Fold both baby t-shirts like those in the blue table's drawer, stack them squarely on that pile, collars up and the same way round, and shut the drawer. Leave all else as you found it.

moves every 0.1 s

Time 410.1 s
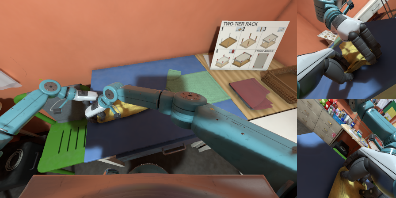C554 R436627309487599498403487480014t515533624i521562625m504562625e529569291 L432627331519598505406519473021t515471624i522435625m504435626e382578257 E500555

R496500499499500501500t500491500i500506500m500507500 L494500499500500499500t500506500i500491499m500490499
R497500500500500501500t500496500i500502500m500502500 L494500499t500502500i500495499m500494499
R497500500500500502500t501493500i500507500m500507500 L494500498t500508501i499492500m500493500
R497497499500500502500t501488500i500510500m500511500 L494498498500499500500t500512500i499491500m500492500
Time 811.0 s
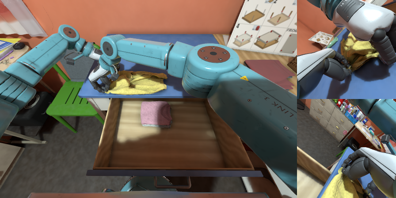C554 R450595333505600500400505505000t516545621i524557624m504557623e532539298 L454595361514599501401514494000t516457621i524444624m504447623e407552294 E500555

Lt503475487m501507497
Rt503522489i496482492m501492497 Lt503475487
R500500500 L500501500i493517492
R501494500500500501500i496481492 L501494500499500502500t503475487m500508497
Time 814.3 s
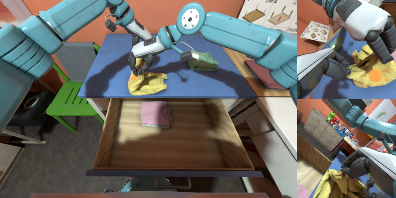C554 R492568332475597501403475503000t515546622i523555625m505557625e588536297 L493569359486599504402487483000t514455622i522445625m503447624e431532303 E500555

hold
R499501500500499500500
hold
R500500500
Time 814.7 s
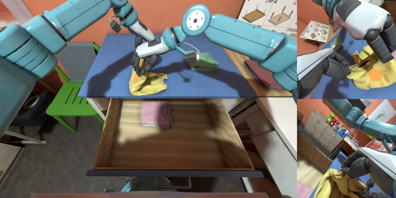C554 R494568332474597501403474503000t515546622i523555625m505557625e590537297 L494569360486599504403487482000t514455622i522445625m503447624e432532303 E500555

hold
hold
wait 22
R502501500 L502501500
R511506500500500502500 L510506499500499501500
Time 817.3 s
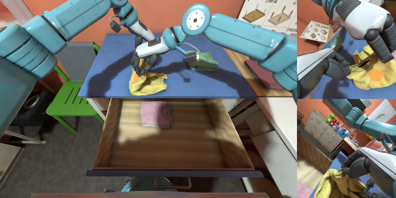C554 R494568332474597501403474503000t515546622i523555625m505557625e590537297 L495569360486599504403487482000t514455622i522445625m503447624e432532303 E500555

R522512500500500505500 L520511499500498502500
R528516500500500506500 L525514499501498503500
R527516500500500506500 L525515500501498503500
R521516500500500505500e519514486 L519516500501498503500
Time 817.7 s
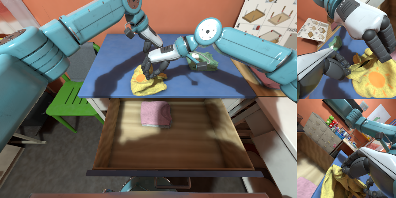C554 R503574332467594501406467503000t515546622i523555625m505557625e599544291 L503574359482598505404483480000t514455622i522445625m503447624e440533304 E500555

R517518499500500504500 L515517500500498503500
R514518499500500504500 L513517500
R513518500500500504500 L512517499501499502500
R510515501 L509515499501499502500
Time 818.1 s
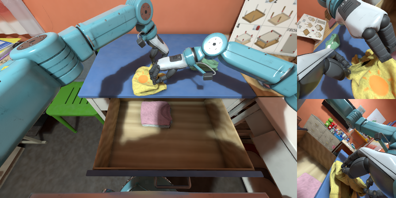C554 R509581331461592501408461502000t515546622i523555625m505557625e604550287 L509581359478598504405480477000t514455622i522445625m503447624e446536303 E500555

R506514500500500501500 L506513500501499502500
R504512500500500501500 L504511500500499501500
R504511500 L503510500500499501500
R502507500500500501500 L502507500
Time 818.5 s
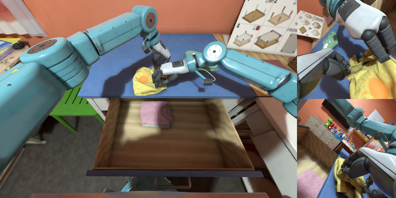C554 R512586332460592501408460502000t515546622i523555625m505557625e605554285 L511586359476597504405478476000t514455622i522445625m503447624e449538303 E500555

hold
hold
hold
hold
R504501500 L504501499
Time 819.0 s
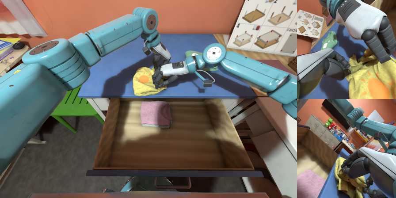C554 R512587331459591501409459503000t515546622i523555625m505557625e605554285 L511587359476597505406478476000t514455622i522445625m503447624e449538303 E500555

R508502500 L508502499
R511503500 L511503499
R510503501 L510503499
R510504501 L510503499
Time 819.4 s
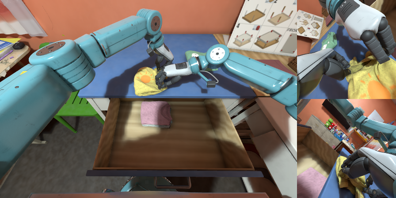C554 R515588332459591501409459503000t515546622i523555625m505557625e607555283 L515588358476597505405478476000t514455622i522445625m503447624e453538302 E500555

R509503501 L509503499
R506502500 L507501499
hold
L500500500
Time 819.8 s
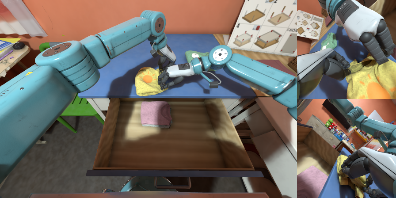C554 R518589332459591501409459502000t515546622i523555625m505557625e608555282 L517588358476597505406478476000t514455622i522445625m503447624e456539302 E500555

hold
hold
hold
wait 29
R501501500 L502501500500499502500
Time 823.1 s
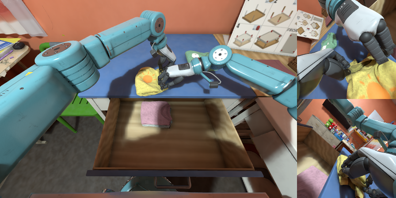C554 R518589332459591501409459502000t515546622i523555625m505557625e608555282 L517589358476597505406478476000t514455622i522445625m503447624e456539302 E500555

R502501499i496479490 L503501500499499504500
R504501499500500498500t503517492i496484493m499491496e503494500 L504500500500500502500t504481492i498516493m501506497
R504500500500500497500t501502499i498495498m499497498 L503500500500500499500t502497499i499505498m501500500
R503499500500500496500t501488503i499505500m499504500 L502500501500500498500t501511502i499495500m501493501
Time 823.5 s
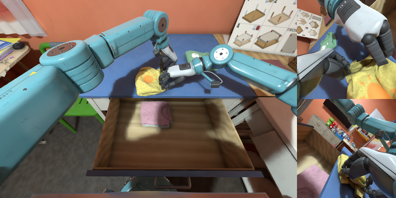C554 R519589331462593501408462502000t513545622i521556625m504557625e609554282 L518589358474597504406476475000t514456622i522444625m504446625e459538301 E500555

R503499500500500495500t502489503i500502500m500501500 L504500500500500498500t501509502i499498500m501496501
R503499500500500495500t502484502i500508500m500507500 L505499499501500498500t501515502i499492500m501491500e497498501
R503500499500500496500t500493501i500503500m500502500 L503500500501500497500t500506501i500496500m500496500e495498501
R503500499499500496500t500493500i500507500m500506500 L503500500501500497500t500508500i500492500m500493500
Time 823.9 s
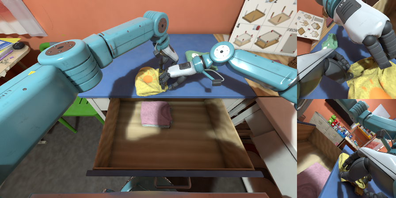C554 R521589331467595501406467503016t515530625i521562625m504562625e609551282 L520589358477597505405479475016t515469624i521438625m505438625e458538301 E500555

R504499500500500495500t500499500i500502500m500502500 L504499500501501497500t500502500i500497500m500498500
R506499500500501493500t500495500i500506500m500506500 L506499500501501496500t500505500i500494500m500494500
R508499500500501491500 L508499500501501494500m500496500
R510499499499501490500 L510500500501500493500e494501501
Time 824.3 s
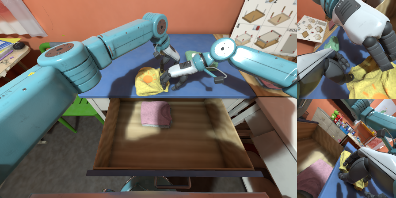C554 R524589331478598501402478504027t515526625i521568625m504568625e609548283 L523588358484599507404486476027t515474624i521432625m504432625e457539302 E500555

R509499500499500490500 L510500500502500493500e494500502
R509499500500501489500 L510499500502501493500
R509497499500501490500t500499500i500501500m500501500 L509497500502501493500t500502500i500499500m500499500
R511488498500501495500 L504486500501501494500
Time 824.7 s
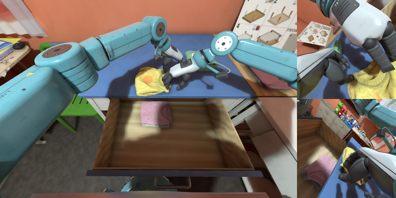C554 R528588331492600500400492505029t515525625i521569625m504569625e608543285 L528588358494599509403496477029t515475624i521431625m504431625e455540302 E500555

R512478499500502501500 L498473501501501495500
R512472499500502505500 L495465500501501495500e483483503
R510473499500502505500t500498500i500502500m500502500 L492468500501500495500t500503500i500497500m500497500
R508482502501502504500t500493500i500506500m500507500 L480479499501501496500t500506500i500494500m500494500
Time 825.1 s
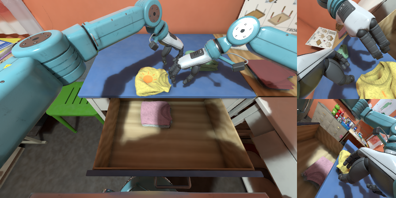C554 R533577330487599501401487508032t515524625i521570625m504570625e612540281 L525574358501599511403503477033t515477624i521429625m504429625e448534303 E500555

R506492505502501504500i500506500 L467491498501502496500
R505498507503501504500 L459499497500502497500
R505498507503501504500 L459500497500502497500
R505498507503500504500 L460499496500502497500e458505494
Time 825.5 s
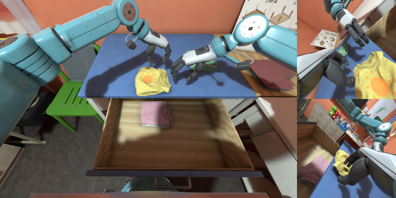C554 R535576333482598505402481509043t515518625i521576625m504576625e614541279 L511573357505599512402508480042t515482624i521424625m504425625e431536303 E500555

R505498507503500504500 L459500496500502497500e460505492
R504499507502501504500 L459499497500502497500e462505490
R504498506502501504500 L459499497500502497500
R505499506503500503500 L459500496500502497500
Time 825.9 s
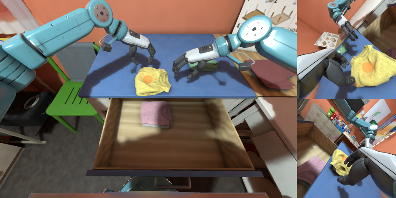C554 R536575336476597509404475508043t515518625i521576625m504576625e615542278 L492573356511599513402513483042t515482624i521424625m504425625e415539300 E500555

R505499506503500503500 L459500496500502497500
R505498507503501504500 L460499497500502497500
R504498507503501504500e503501496 L463499497500502497500
R503499504e502498498 L476500498
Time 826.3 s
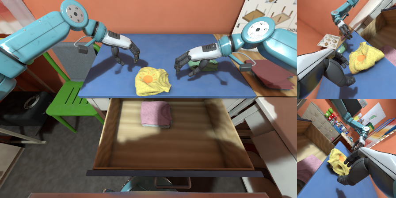C554 R538574339471595513405470508043t515518625i521576625m504576625e616544277 L477573355516598513403517486042t515482624i521424625m504425625e403542294 E500555

hold
L499500500
hold
hold
hold
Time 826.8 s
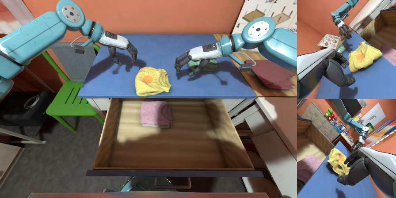C554 R538574339471595513405470508043t515518625i521576625m504576625e617543276 L476573354516598513403517486042t515482624i521424625m504425625e401542293 E500555

R486507505498499499500t500498500i500502500m500502500 L508508496498503498500t500503500i500497500m500497500
R473514510496498497500t500492500i500508500m500507500 L514515491497505496500t500505500i500496500m500496500
R466518513495497496500m500507500 L517521489496507496500m500496500
R467517513495497496500 L517519488496507496500e508511502
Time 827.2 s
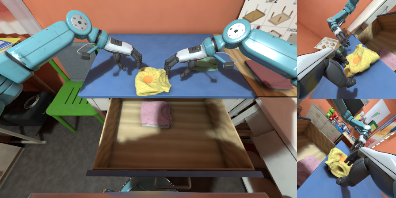C554 R530579342474596508404473507055t515512625i521582625m504582625e609545284 L480578351520598508403521491049t515486624i521421625m504421625e403546293 E500555

R468517513495497497500 L518519488495507495500e509511502
R469517512495497497500 L516520489495506495500
R480519507 L511521493
R493520503 L504521497
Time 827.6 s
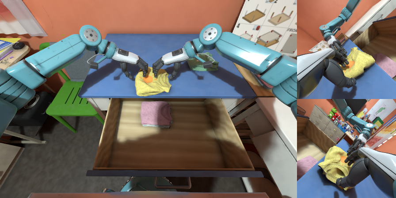C554 R518587346478597500403478504058t515510625i521583625m504583625e596547292 L487587347526597500403526498051t514486624i521421625m504420625e407551294 E500555

R500521500 L501521500
R500520500t500502500e499507499 L500520500t501498500i500501500m500502500
R499514500i500498500m500498500 L501513500t501495500i500502500m500501500
R498506500t500504500i500497500m500497500 L502505500t500497500m500502500
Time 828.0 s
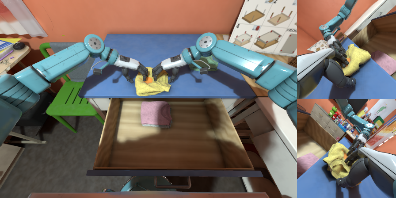C554 R518593347477597501403477504058t515510624i521583625m504583625e596550292 L487593347526597501404526497049t515485624i521421625m504421625e407555294 E500555

R497505500t500506500i500496500m501498500 L503504500t501495500i500502500
R497506500t501520498i500489499m501495499 L503504501t501487498i499507499m500504499
R496506500t502533493i499482497m500491498 L503504501t502476496i499514498m500507499
R495506500t503539490i499480496m500488497 L503504501t502473494i499516497m500509498
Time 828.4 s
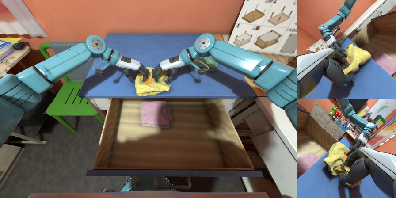C554 R517594346478598501403478504023t516533621i520567623m504575624e595550292 L488594347526597500403526498024t516469622i520432624m504426624e408555294 E500555

R496502500t503527491i500483496m500487498 L502501500t502480494i500514497m500510498
R498500500t501508498i500491498 L502500500t501490497m500509498
R498500500t499496503i500497500m500495501 L502501500t500500501i500503500m500505500
R498501500t499494503i500498500 L502501501t499504503i500501501
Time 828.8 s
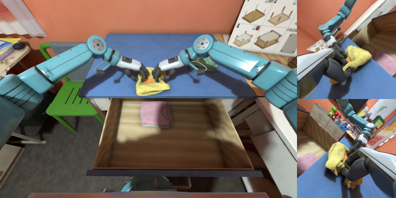C554 R515594347477597501403477504005t517543619i520561623m504565623e594551293 L489594347526597501403526497005t517458619i521440623m504435623e409556294 E500555

R497501500t499492504i500501501m500500501 L502501500t499506503i500499501m500501501
R497501500t499489504i500504502m500502501 L502501500t499505502m500501501
R497501500t499487504i501506503m500503502 L502501500t499505502i500498501
R497501500t499492503i501503502m500500502 L503501500t499509503i501496502m500499502
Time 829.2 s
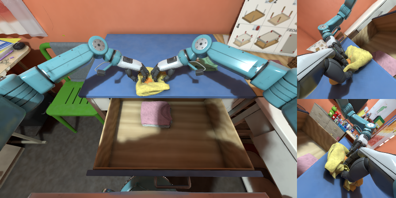C554 R514594347477597501403477504016t516534623i521565625m504567625e593551293 L490594347526597501404526497012t516464622i521438624m504436624e409556294 E500555

Rt499492502m500499501 L503501500t499504502m500498501
R499503501t499497502i500497500m500498500 L503502500t500496499i500502500m500500501
R498504501t500501500i500497499m500498499 L502503500t501488497i499508498m500503499
R498504501t500509498i499492498m500496499 L503503500t501485495i499509497m500504498
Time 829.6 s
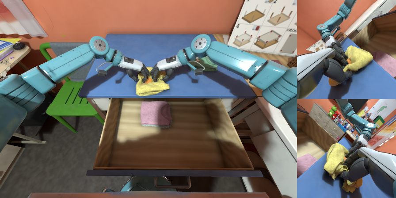C554 R513594347477597501403477504015t516533624i521562625m504564625e593551294 L491595347526597501404526497006t516460622i521441624m504438624e410556295 E500555

R498505500t501516495i499489497m500494498 Lt501490497m500503499
Rt502523491i499486495m500492497 Lt502486495i500509497m500505499
Rt503525488i499483493m500490496 Lt503477489i500515494m500508498
Rt503524488i499483492 Lt503477488i499516493m500508497
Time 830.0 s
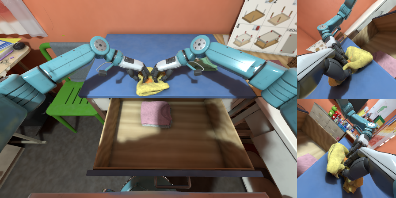C554 R513595347477597501403477504001t516542622i520557624m504558623e592551294 L491595347526596501404526497000t516456621i521442624m504442623e410556295 E500555

Rt503525487i500482492m500493497 Lt503476488i499518493m500508498
Rm501493497 Lm500507498
Rt503525487i499481492m501492497 Li499519492
R501498500500500501500 L499499500500500499500t503475487i498520491m501508497
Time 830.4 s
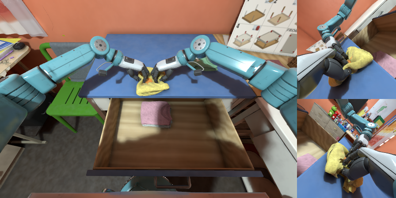C554 R513595347477597501403477504000t517542622i524556624m505557623e592551294 L491594347526596501404526498000t515456621i520442624m504443623e410556295 E500555

R502493500500500504500t502526487 L497493501500500497500
R503488500500500507500i496481492m500492497 L496488501500500495500
R504485500500500509500i497481491 L496485500500500494500t503476487i491515493m500509496
R503487500500500507500t503527487i497480491m500491497 L497488499500500495500
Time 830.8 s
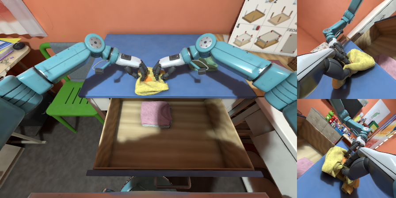C554 R514590347468595501405468504000t514542622i518557624m504557624e595552292 L490589347533594501406533498000t514454621i523444624m504443624e408556294 E500555

Rt504528486m500491496 Li494517493
R500498501500500501500i503479491 Li499520491
Lm501510495
Rm501491496 Lt505475487i493516492m501511495
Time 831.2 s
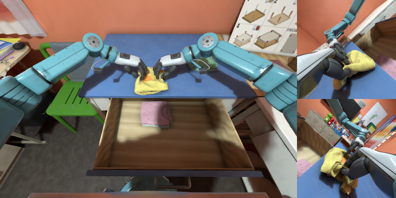C554 R514589347466594501406466504000t515542622i519557625m504556624e595553292 L490589347534594501406534497000t514454621i526446624m504442624e408557293 E500555

Rt504528485i500478490m501491496
hold
hold
Rt503528485m500492496 Li494518492
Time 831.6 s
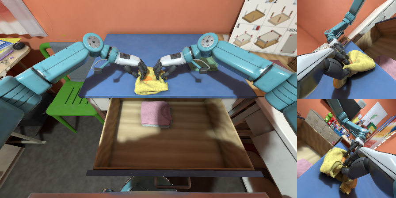C554 R514589347466594501406466504000t517543622i523556625m504554623e595553292 L490589347534594501406534497000t514453621i526446624m504442625e408557293 E500555

hold
Li495519491
Lm501512495
Lt507475487i498520490
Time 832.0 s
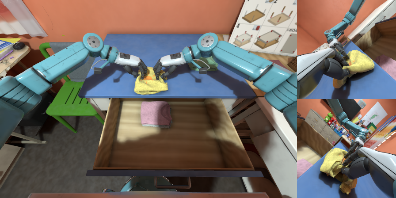C554 R514589347466594501406466504000t517543622i523556625m504553623e595553292 L490589347534594501406534497000t511453621i520445625m504441626e408557293 E500555

hold
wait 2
R503504499500500502500 L500503500500500495500t508475486
R506507499501500504500 L499506500500500491500
R507509499500500505500 L498510500500500489500
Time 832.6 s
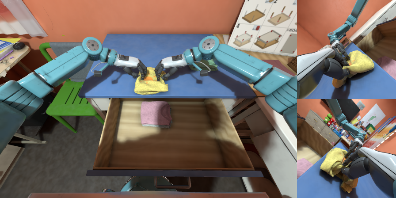C554 R515591347463593502407463504000t517543622i523556625m504553623e596554290 L490590347542591501409542497000t511453621i520445625m504441626e407559292 E500555

R506508500500500505500 L499509500501500489500
R507509500500500505500 L499509500501500488500
R506508499500500504500 L499509500501500489500e500514493
R500504499500500503500t501519491i497485493m501498498 L499506500500500493500e500508496
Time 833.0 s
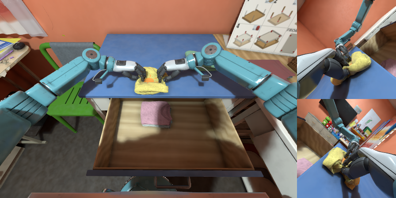C554 R517593346457590502410457504000t517543622i523556625m504553623e598559288 L490593347555583502417555498000t511453621i520445625m504441626e407567289 E500555

R494499500t500504499i497494498m501502501
R492497501500500500500t499487502i498507500m500510502e497496504
R492497501t499491502i498503500m500505502e497494504
R492497500t499485502i499509500m500510502
